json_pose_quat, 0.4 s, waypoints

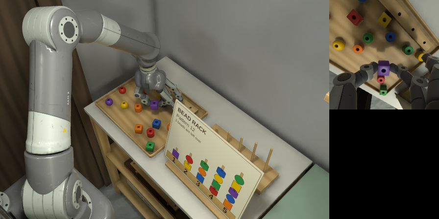R 580 173 100, 3 -4 -100, 54 -84 5, 23, tips 0 -25 176, 30 96 175, 0 21 178, -30 103 173. Base. Camera -20 -485 1116, 45 45 -77, 67 -74 -5
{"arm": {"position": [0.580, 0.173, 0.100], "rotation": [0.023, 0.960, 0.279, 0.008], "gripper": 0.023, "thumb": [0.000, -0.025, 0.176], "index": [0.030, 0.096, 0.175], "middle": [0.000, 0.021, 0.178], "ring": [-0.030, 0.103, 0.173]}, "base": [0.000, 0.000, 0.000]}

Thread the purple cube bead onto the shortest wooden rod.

{"arm": {"position": [0.631, 0.068, 0.107], "rotation": [0.023, 0.888, 0.459, 0.015], "gripper": 0.008, "thumb": [0.000, -0.016, 0.173], "index": [0.030, 0.095, 0.176], "middle": [0.000, 0.007, 0.173], "ring": [-0.030, 0.108, 0.170]}}
